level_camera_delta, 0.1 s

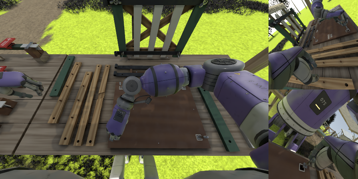R -76 431 28, -27 92 -27, -29 -35 -89, 0, tips 15 39 124, 24 55 125, 6 53 126, -10 41 59. L -430 342 174, 0 100 0, -87 0 -50, 20, tips 15 -29 124, 24 -64 125, 7 -65 126, -10 -40 66. Base. Head 0 60. Camera 1333, 0 87 50, 100 0 0

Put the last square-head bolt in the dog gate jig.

R501501501500497502499t499506498i499497499m500496498r500500500 L500500500500500500501i500500500m500499500r500500500 B500500500 E500499
